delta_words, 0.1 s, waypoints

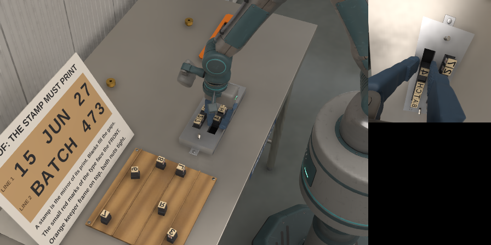R 86 1090 954, -1 100 1, -90 -1 43, 24. Base. Camera 1129, 0 76 66, 100 0 0

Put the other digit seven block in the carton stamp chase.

R left 2 up 21 tipnear 1 tipleft 1 B501501500
